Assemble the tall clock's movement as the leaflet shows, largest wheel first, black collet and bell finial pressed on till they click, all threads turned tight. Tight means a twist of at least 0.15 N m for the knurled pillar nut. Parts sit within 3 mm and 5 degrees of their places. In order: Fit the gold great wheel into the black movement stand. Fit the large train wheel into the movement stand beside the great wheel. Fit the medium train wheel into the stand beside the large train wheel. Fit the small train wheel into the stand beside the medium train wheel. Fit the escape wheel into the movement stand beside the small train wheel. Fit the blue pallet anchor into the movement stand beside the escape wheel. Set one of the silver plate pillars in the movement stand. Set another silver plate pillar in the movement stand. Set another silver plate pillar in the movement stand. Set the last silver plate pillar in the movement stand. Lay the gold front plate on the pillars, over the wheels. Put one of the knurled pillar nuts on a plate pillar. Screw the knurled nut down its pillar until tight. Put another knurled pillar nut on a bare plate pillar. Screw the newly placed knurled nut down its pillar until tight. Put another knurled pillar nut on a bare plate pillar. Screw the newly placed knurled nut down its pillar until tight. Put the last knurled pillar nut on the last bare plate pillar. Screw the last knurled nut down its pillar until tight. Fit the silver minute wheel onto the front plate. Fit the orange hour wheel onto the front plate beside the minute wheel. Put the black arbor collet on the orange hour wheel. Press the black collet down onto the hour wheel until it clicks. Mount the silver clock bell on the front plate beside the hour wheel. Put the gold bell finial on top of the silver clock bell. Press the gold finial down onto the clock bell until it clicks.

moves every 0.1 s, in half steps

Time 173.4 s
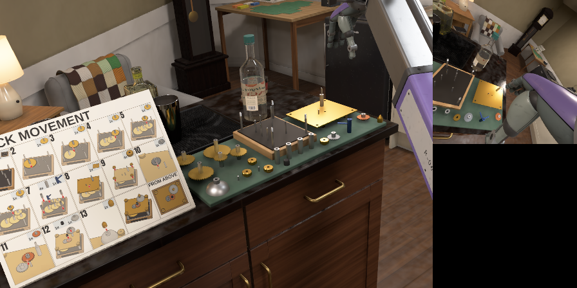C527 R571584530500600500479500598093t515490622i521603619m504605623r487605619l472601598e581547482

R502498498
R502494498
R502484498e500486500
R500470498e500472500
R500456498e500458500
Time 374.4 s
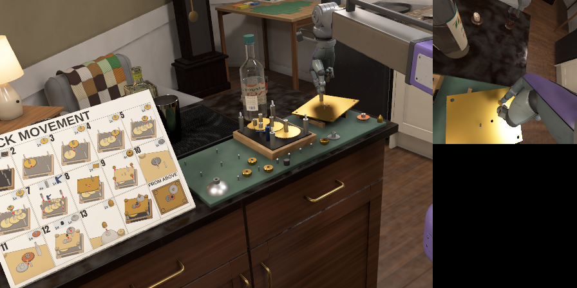C527 R568630581503584446488554583000t515538622i516562622m507533570r492529564l483531556e581575561

R489492492498472500500
R489492494498472500500
R487492494498472500500
R487492494496472499500
R487494492496472499500
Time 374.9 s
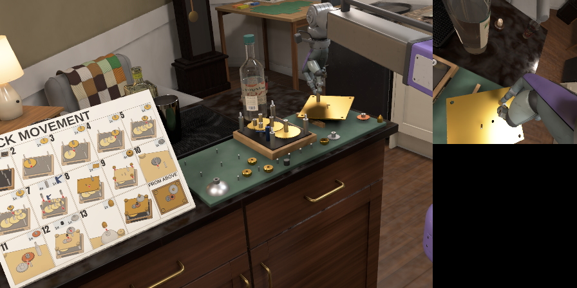C527 R565630580516584448468554577000t515538622i516562622m507533570r492529564l483531556e577574561

R489494494498470500500
R489494494498470500500
R489492494498472500500
R489492492498472500500
R489492492498472500500
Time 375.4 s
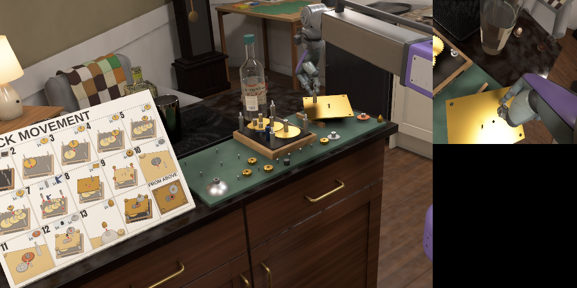C527 R562630579529584454449554567000t514538622i516562622m507533570r492529564l483531556e573574561

R489494490498472500500
R489494490498472498500t505527485i504474490
R489494490498470498500
R489492490498470498500
R492492489498472500500
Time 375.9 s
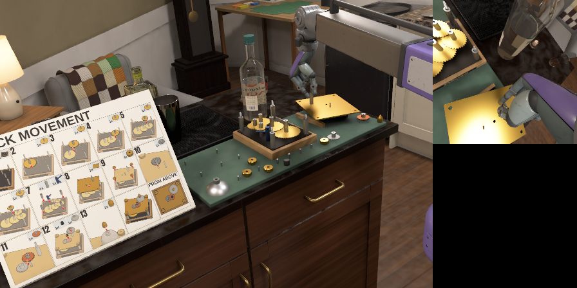C527 R559630577540584463434554551000t514538621i518562622m507533570r492529564l483531556e569574560

R494492489498474498500
R494494489498476498500t508527485
R493494491498478498500
R495494491498480498500
R497500491500482500500t505522489i503478490
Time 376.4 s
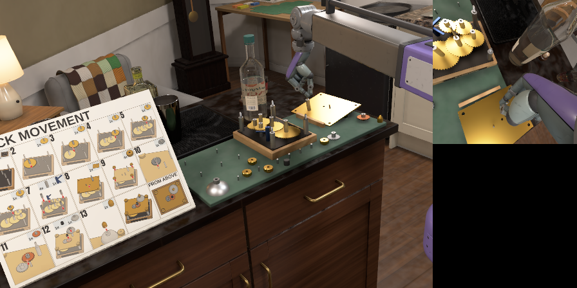C527 R557629575547583471425555536000t514546618i519554620m507533570r492529564l483531556e566574559

R499504492502484502500t505522489
R501500494502490500500t501494504i498502501m499504517r499503514l499502515
R503498496500496500500t502497503i500499500
Rt503501501i501496499m500503514r499502510l499502511
R502498498t503515493i503484494m501500504r500500499l500500501
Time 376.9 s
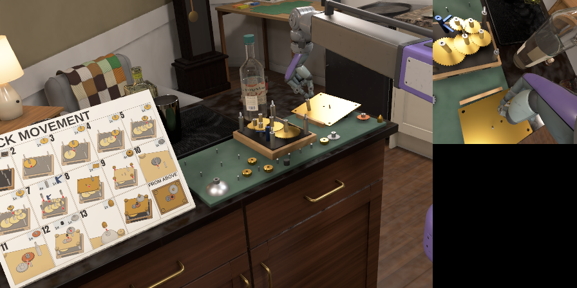C527 R557630574549584476422554531000t515542622i517554621m506535583r491531578l482532570e565574558

Rt502516493m501499496r500499496l502499496
R503488496t499507498i500495499r500499496
R503474492504498503500t499504499i499498499m500499496r500499496l502500496
R510466491511496508500m500499496r500499496l501499496
R515468494522492514500m500498497r500499496l500500497
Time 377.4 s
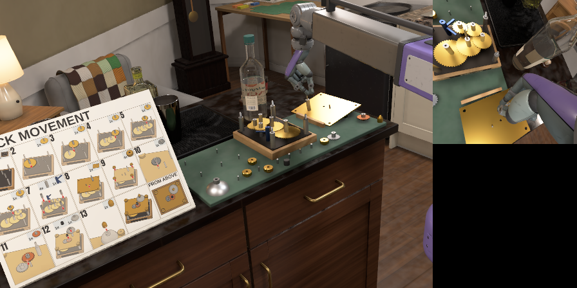C527 R557626573547586479420552531000t516542622i517553620m506535579r492530573l483531564e567571555

R521476497527490519500t500505498r500500496l500500499
R520482499531490519500m500499499l500500501
R518488499531490519500
R517492497531490521500m500499500r500500499
R515494496529490521500
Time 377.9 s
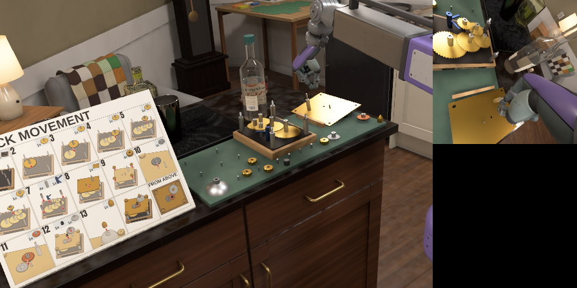C527 R561623574533594505411529534000t515542622i517553620m506534579r492530570l483531562e579570542

R515494496529490519500
R511496498524492514500t500505498
R509498497516494511500
R506498499509496506500i501498499
R505498497506498503500i501498499
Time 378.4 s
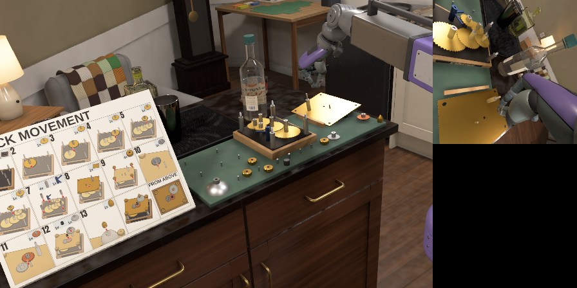C527 R562623575521595524406513532000t515541622i518553620m506534579r492530570l483531562e586573533

hold
hold
R502498498i500497499
R502498498500500502500
hold
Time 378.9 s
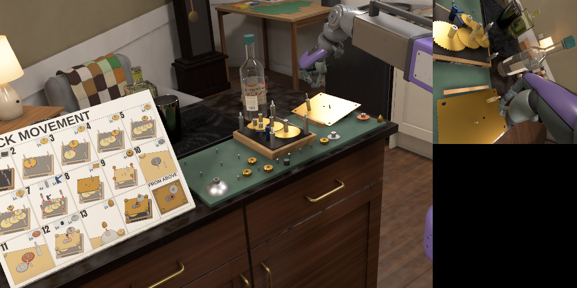C527 R562623575520595525406512532000t516542622i518554620m506534579r492530570l483531562e587573533

Rt499499500i499506501m500502508r499502507l499502508
Rt499501500i499503501
Ri498509502
Ri499508502
Ri499506501
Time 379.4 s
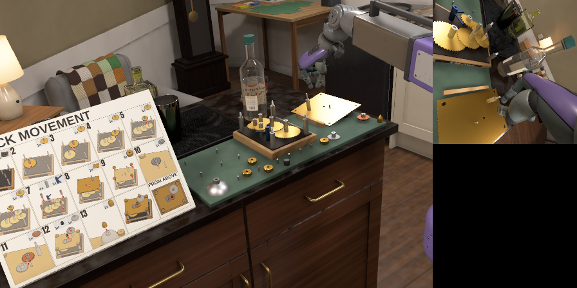C527 R562623575520595525406512532000t516541622i516564622m506535584r491532578l481532570e587573533

Rt498494502i500510501m500503508
Rt498477503i502522500m499515524
Rt498467503i503531498m499543537
Rt500463499i505528496m500562529
Rt501471497i506516497m501551513
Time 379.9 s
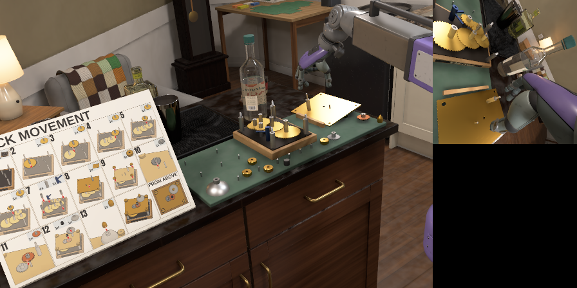C527 R562623575520595525406512532074t514504625i520598621m505587624r491532578l481532570e587573533

Rt501481496i505508498
Ri503504499m501510499
hold
R504502499t500501500i500497501m500498500
R506516501i500499500m501500500
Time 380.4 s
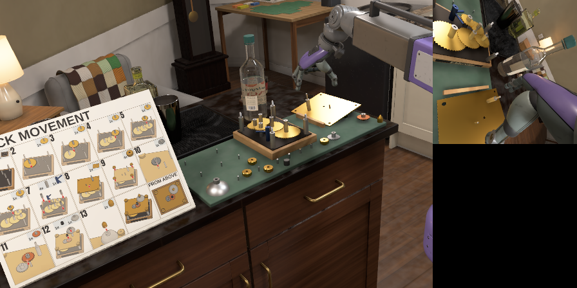C527 R563623575520595525406512532093t515491622i524602620m506603623r491532578l481532570e587573533

R506530503t500511502i500496502m500495501r500499498l501500500
R508540503502500500500t500502500i500498501m500499500r500499500l501500501
R508540503t500502500m500499500
R508536501t500513501i499493502m500493500r500499497l501500499
R506526501t500499499i500499500m500500499r500500499l500500501
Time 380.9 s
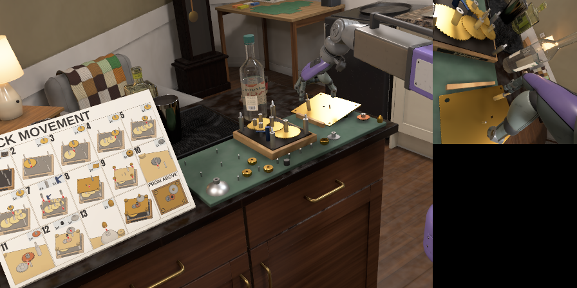C527 R564633576520595525406511532080t515502624i523596621m506598623r491531577l482532569e588581533

R506518501i500502500m500501500
R504514501r500500501
R504508499
R504504499
hold
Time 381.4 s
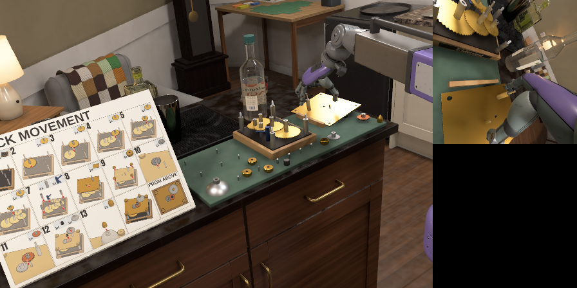C527 R564636576520595525406511532090t515495622i524599620m506601623r491531579l481532571e589585534

hold
hold
R502498498
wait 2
R502508498
R504518499
R506520501500502500500
R506516501
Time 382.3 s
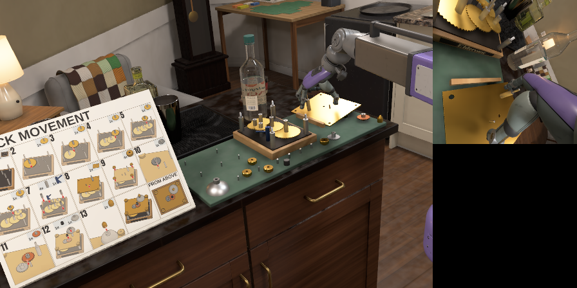C527 R565640577520595525406511533090t515495622i524599620m506601623r491531579l481532571e589587534

R504510499
R502506498
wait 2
R502498498t500502500i500498500
Rt500503500i500497501m500497499
hold
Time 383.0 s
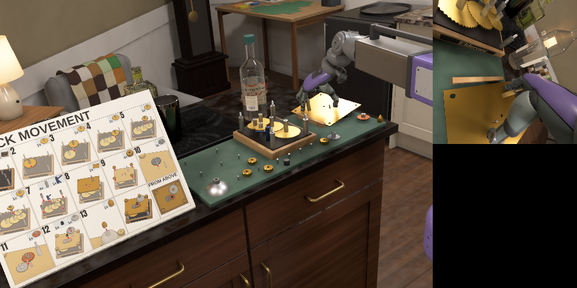C527 R565641577520595525406511533086t515498622i524597621m506599623r491531579l481532571e589589534

Ri501500500
Rt500503500i500501499m500498500r500500499l501501500
Rt500500501i500499500m500499500
Rt500499500i500499500
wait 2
Ri500499500
Rt500503500i500489502m500496500
Rt500507500m500492500
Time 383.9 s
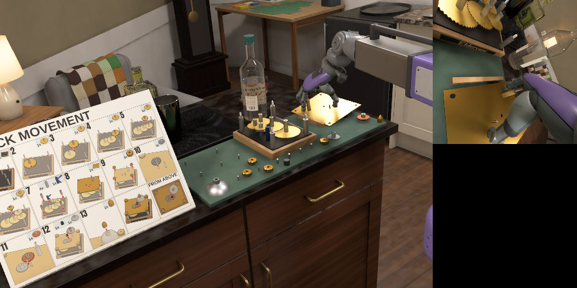C527 R565641577520595525406511533081t515499622i524593622m506596623r491531578l482532570e589589534

Rt500510500m500494500
Rt500505500m500494500
Rt500503500i499498500m500495500
Rt500501500i499496500m500498500r500500499
Rt500504500i499495500m500499500r500499496l501499497
Rl501499496
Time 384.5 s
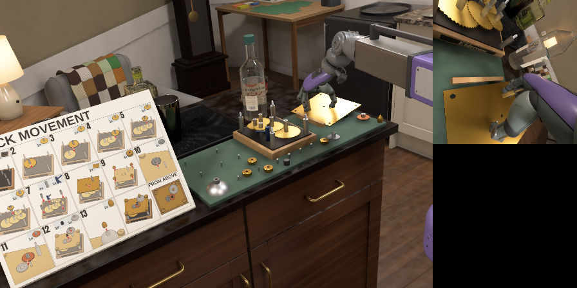C527 R565641577520595525406511533067t515506622i524587623m506587623r491531577l482532569e589589534

Rt500506500i499493501m500496500r500499496
Rr500499496l501499496
Rr500499496l501500496
Ri499493500r500499496
Rm500498500r500499496l501500498
hold
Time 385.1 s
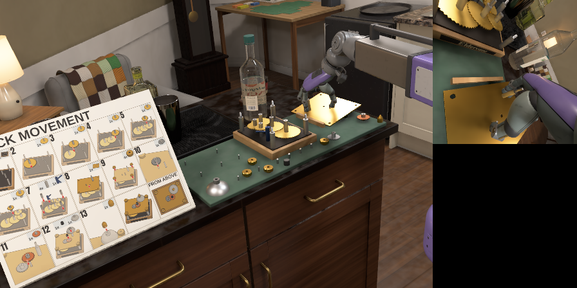C527 R565641577520595525406511533065t515506622i525586623m506586623r491529570l483531562e589589534

hold
Rt501508500m500497500r500500497
Rt501512499i498491500m500494499l501500499
Rr500500496l501500498
Rt501512499i498490500r500500496l501500497
Rm501497500r500500496
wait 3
R502496498500500502500r500500497
R504494499497500504500
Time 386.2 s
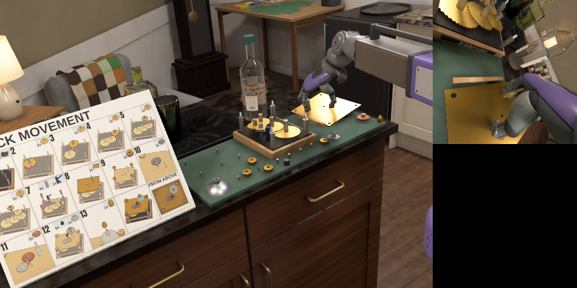C527 R565641576520595525406511532062t515508622i525586623m506584623r492529565l483531557e589589534

R504492501497502508500
R506490501494502509500
R506488501494502513500
R506488501493502515500
R506488501493502515500
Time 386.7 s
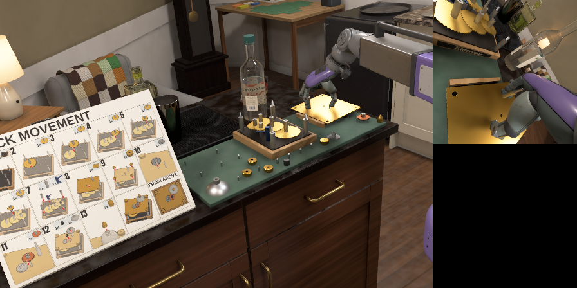C527 R566640577511598519406504533061t515508622i525583623m506585623r492529564l483531557e593588537

R502488498494502511500
R499490496495502507500i498494500m501494499
R491492490
R486492488
R480494485500500502500t501514498i498493500m501491499
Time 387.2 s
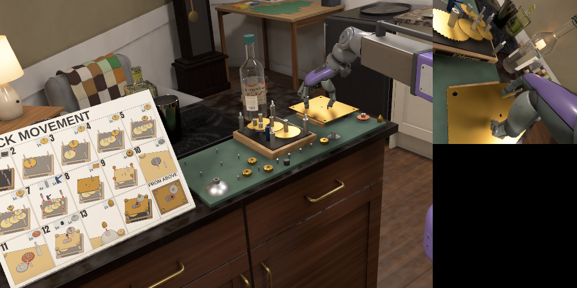C527 R563639576507598516406501534058t514509622i524579623m506585623r492529564l483531557e594588537

R479494482
R480496485
R484498485t503510499i499499500m501493500
R487498490t504507499i499503500m501494499r499501499
R491500490t503502500i499502500m501496500r499501500l501500503
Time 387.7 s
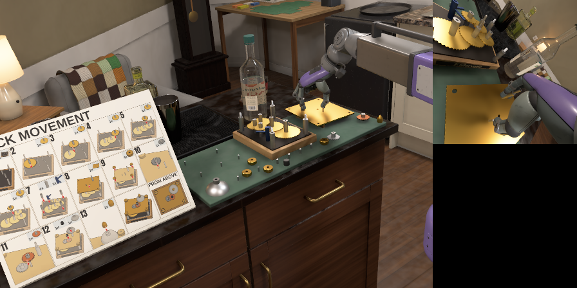C527 R559638573507599516406501534047t513516621i524573623m506583623r492529565l483531557e590588535

Rt502498501r499501502l500500505
R499498496t502497501i500504500m501498500r500501504l500500506
Rt503497500i500505500r500500504l500501506
Rm501498500r500500504l500501505
R501498496t503497500r500500503l500501504
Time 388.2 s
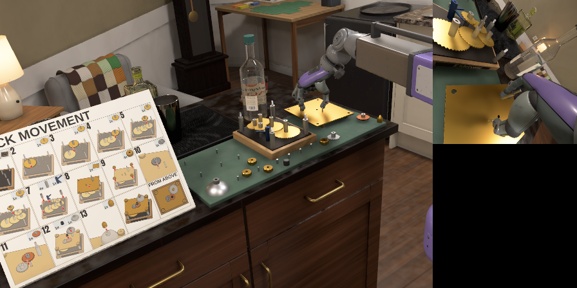C527 R559638573506599516406501534050t513514621i524573622m505584623r492530572l482531565e590588534

Rm501498500r500501503l501501504
hold
Rr499500501
Rm502498499r499500501l500500502
Rt502498501i499507501
R501500496t502496501i499511501m502501500r500500501l500501502
Rt502498500i499512500r500501502l500501502
Rt502496500i500515500m502504500l500501502
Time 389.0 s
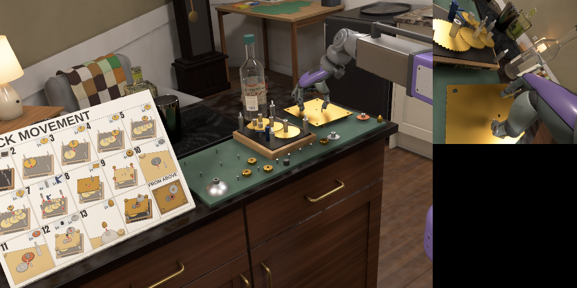C527 R559638572506599516406500534057t514509622i524576623m505587623r491531577l482532569e590588534

Rt501493499i499520498m502506499
Rt500490500i499525496m502509499l500500501
R502498498t500490500i498521494m502512499
Ri500506498m500507500l501500501
Ri500498501m500502501
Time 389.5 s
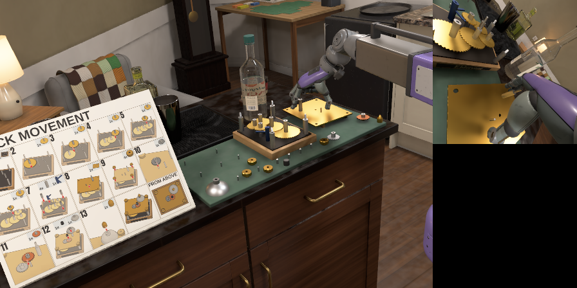C527 R558639572506599516406500534090t515497622i523604619m507601622r491532578l482532570e590588534

Rm499498501
Ri500497501l500500501
Rm500499500
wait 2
R499502496504498499500m500501500
R495506493507496497500
